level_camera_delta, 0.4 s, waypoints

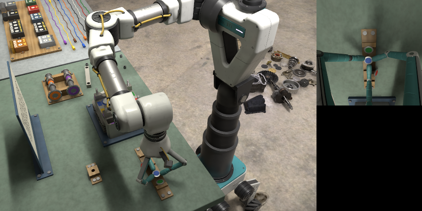R -6 784 521, 0 100 0, -100 0 8, 21, tips 0 -20 167, 13 7 167, -13 7 168. Camera 777, 0 68 74, 100 0 0

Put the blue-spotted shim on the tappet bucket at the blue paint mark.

R500496500500500500483t500506498i496497497m505498497
